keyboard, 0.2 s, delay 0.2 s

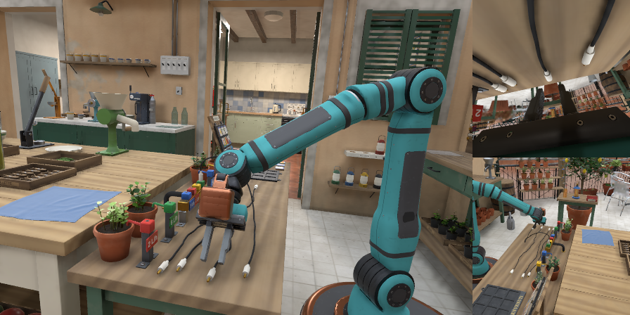R -31 335 550, -15 71 -69, 98 0 -21, 29. Camera 382, 1 20 98, 100 -6 0

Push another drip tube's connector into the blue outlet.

> f12 w2
